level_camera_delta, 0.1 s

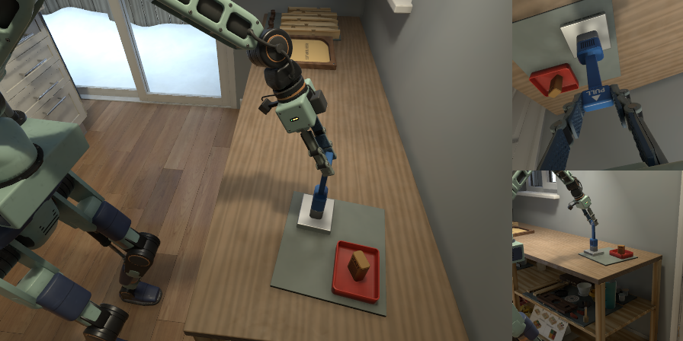R 159 485 508, 49 86 -14, 27 1 96, 43. Camera 707, 0 71 70, 100 1 0

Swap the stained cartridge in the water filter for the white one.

R500501501500500502485
